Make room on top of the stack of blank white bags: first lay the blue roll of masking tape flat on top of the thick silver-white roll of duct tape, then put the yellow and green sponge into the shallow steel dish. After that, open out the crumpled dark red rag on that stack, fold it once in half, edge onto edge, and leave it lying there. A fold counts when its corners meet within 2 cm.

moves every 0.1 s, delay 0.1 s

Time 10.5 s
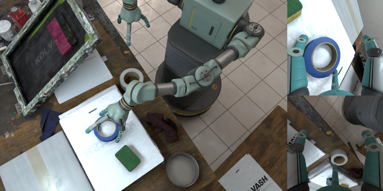C566 R485713434500600500577500436142t500418647i571541647m429541647e460675496 L456731318436564458446424465142t500582647i571459647m429459647e559707367

hold
hold
L503499501
hold
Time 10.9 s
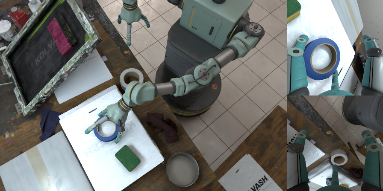C566 R485713434500600500577500436142t500418647i571541647m429541647e460675496 L455732317436564458446423465142t500582647i571459647m429459647e558707368

Lt500496500i496502500m504502500
Lt500488500i489506500m511506500
Lt500488500i490506500m510506500
Lt500490500i491506500m509506500
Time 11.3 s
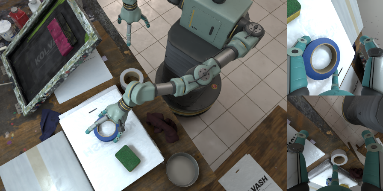C566 R485713434500600500577500436142t500418647i571541647m429541647e460675496 L455732317436564458446423465132t500574647i564463647m436463647e558707368

Lt500493500i502499500m498499500
Lt500495500
Lt500495499
Lt500503501i490505502m510505502
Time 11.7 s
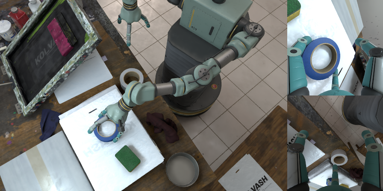C566 R485713434500600500577500436142t500418647i571541647m429541647e460675496 L455732317436564458446423465127t500565647i565463647m435463647e558707368

Lt500495502i478512502m522512502
Lt500501500i498501500m502501500
Lt500500499i502497500m498497500
hold
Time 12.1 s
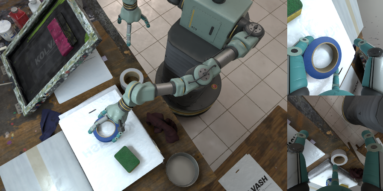C566 R485713434500600500577500436142t500418647i571541647m429541647e460675496 L455732317436564458446423465120t500563648i563467647m437467647e558707368

Lt500501500i501497500m499497500
Lt500499500
hold
hold
hold
